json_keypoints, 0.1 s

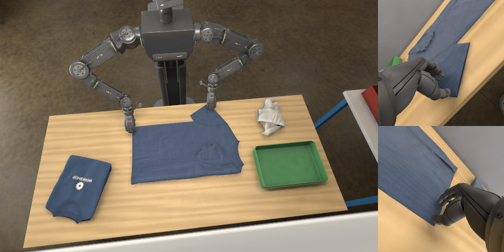R 392 -274 35, 1 0 -100, 100 0 1, 31, tips 13 18 104, 18 61 105, 4 61 105, -10 61 102, -23 62 92. L 268 234 36, 0 0 -100, -98 17 0, 30, tips 13 -18 104, 18 -61 105, 3 -60 106, -10 -61 102, -23 -63 92. Base. Camera 1037 3 1320, -44 6 -90, 11 99 1
{"right": {"points": [391.3, -273.9, 155.1, 366.7, -274.1, 34.9, 417.3, -274.1, 35.2], "thumb": [12.8, 17.8, 104.4], "index": [18.0, 60.7, 105.4], "middle": [3.9, 61.2, 104.7], "ring": [-10.5, 61.5, 102.0], "little": [-23.0, 62.5, 91.8]}, "left": {"points": [267.9, 234.2, 155.5, 243.5, 238.7, 35.5, 293.1, 230.0, 35.6], "thumb": [12.6, -17.6, 104.2], "index": [17.6, -60.8, 105.3], "middle": [2.9, -60.3, 105.6], "ring": [-10.5, -61.4, 102.2], "little": [-23.1, -62.7, 92.0]}, "base": [0.0, 0.0, 0.000]}

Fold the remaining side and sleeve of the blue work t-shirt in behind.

{"right": {"points": [390.4, -274.7, 141.6, 366.5, -274.5, 21.3, 417.2, -274.4, 21.9], "thumb": [12.7, 17.9, 104.4], "middle": [3.1, 61.3, 105.4], "little": [-23.5, 62.5, 91.8]}, "left": {"points": [266.0, 235.0, 142.1, 242.7, 239.1, 21.8, 292.5, 230.3, 22.5], "thumb": [12.5, -16.9, 104.4], "middle": [3.3, -61.2, 105.9], "little": [-23.5, -62.5, 91.9]}}
